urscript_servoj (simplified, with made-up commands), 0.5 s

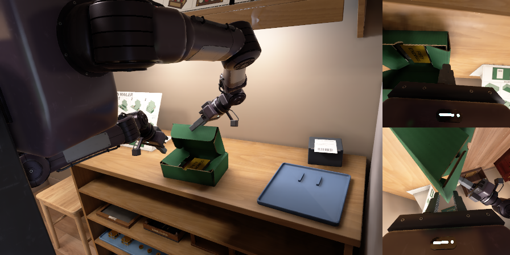R joints 81 17 -118 48 -26 57 64, 596 -16 992, -18 77 -62, -97 -3 25, 34. L joints -8 -7 -23 101 38 -55 -23, 511 95 914, 58 0 -81, 4 100 3, 0. Torso joints 867. Base. Camera -259 -533 1368, 79 50 -35, 49 -86 -12
right: servoj([1.4152, 0.3000, -2.0566, 0.8405, -0.4524, 1.0029, 1.1127])
right: rq_move(177)
left: servoj([-0.1319, -0.1275, -0.4006, 1.7648, 0.6713, -0.9632, -0.4052])
left: rq_move(255)
set_torso([0.867])
set_base([0.000, 0.000, 0.0000])

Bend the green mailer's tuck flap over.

right: servoj([1.4134, 0.2970, -2.0586, 0.8364, -0.4507, 0.9985, 1.1113])
right: rq_move(178)
left: servoj([-0.1532, -0.1224, -0.3637, 1.6985, 0.5494, -0.8174, -0.2410])
set_base([0.000, 0.000, -0.0002])
